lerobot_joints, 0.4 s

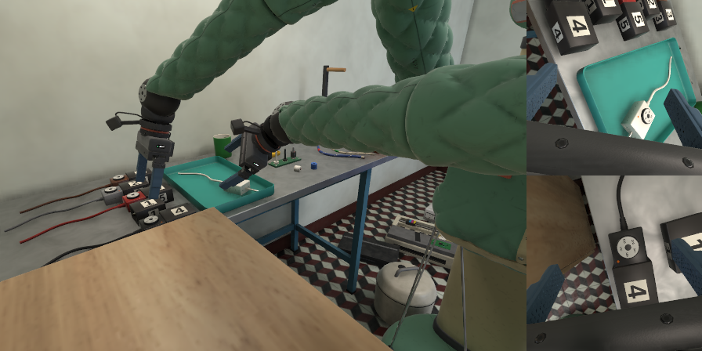R joints 129 -15 126 105 -104 -56 101, 761 -551 148, 31 -1 -95, -3 -100 0, 110. L joints 105 -5 -98 103 -128 45 106, 577 -481 171, 36 -73 -58, -55 -67 50, 110. Torso joints 506. Camera 903 111 424, -55 -74 -39, -80 60 -3
{"right_j1.pos": 128.9, "right_j2.pos": -14.5, "right_j3.pos": 125.7, "right_j4.pos": 105.1, "right_j5.pos": -103.7, "right_j6.pos": -56.1, "right_j7.pos": 101.4, "right_grip.pos": 100, "left_j1.pos": 105.3, "left_j2.pos": -5.3, "left_j3.pos": -97.5, "left_j4.pos": 102.6, "left_j5.pos": -127.8, "left_j6.pos": 44.6, "left_j7.pos": 106.1, "left_grip.pos": 100, "t1.pos": 505.6}

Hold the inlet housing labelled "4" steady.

{"done": true}
